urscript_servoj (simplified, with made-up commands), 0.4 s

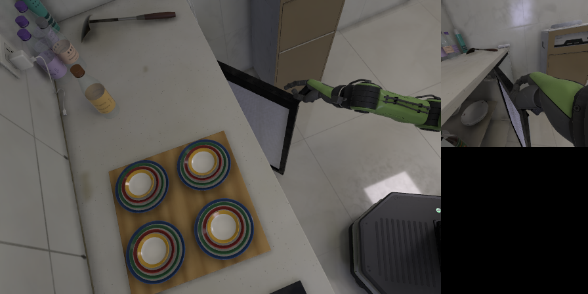R joints 14 29 115 -80 89, 584 -342 384, 64 21 -74, 35 -93 4, 0, tips 33 78 94, 29 110 121, 6 41 64, -10 38 58. Torso joints 510. Base. Camera 659 215 1254, 16 -40 -90, -99 -13 -11
servoj([0.2395, 0.5040, 2.0047, -1.3990, 1.5562])
rq_move(255)
set_thumb([0.033, 0.078, 0.094])
set_index([0.029, 0.110, 0.121])
set_middle([0.006, 0.041, 0.064])
set_ring([-0.010, 0.038, 0.058])
set_torso([0.510])
set_base([0.000, 0.000, 0.0000])

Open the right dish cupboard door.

servoj([0.4809, 0.3328, 1.8146, -1.7875, 1.2744])
set_thumb([0.032, 0.078, 0.095])
set_index([0.029, 0.109, 0.121])
set_middle([0.005, 0.040, 0.064])
set_base([0.000, 0.000, 0.0002])
